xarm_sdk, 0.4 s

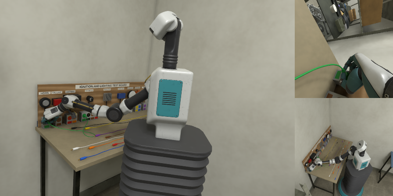R 711 -284 45, 45 -37 -81, 63 78 0, 2, tips 18 35 106, 18 58 108, 6 45 63, -10 43 57, -22 42 52. Base. Camera 67 838 555, 2 -97 -22, -99 -5 12
arm.set_servo_cartesian([711.4, -283.7, 44.5, 179.7, 35.7, 140.7])
arm.set_gripper_position(16)
arm.move_thumb(17.8, 34.7, 106.2)
arm.move_index(18.3, 58.2, 107.7)
arm.move_middle(6.4, 44.8, 63.3)
arm.move_ring(-10.3, 42.6, 57.0)
arm.move_little(-22.2, 41.6, 51.8)
base.move(0.0, 0.0, 0.0)

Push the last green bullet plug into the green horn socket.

arm.set_servo_cartesian([714.2, -287.1, 46.7, 179.6, 36.1, 142.4])
arm.set_gripper_position(0)
arm.move_thumb(20.7, 58.0, 91.4)
arm.move_index(23.3, 36.2, 91.7)
arm.move_middle(6.4, 44.8, 62.4)
arm.move_ring(-10.3, 43.5, 55.4)
arm.move_little(-22.1, 41.7, 50.8)
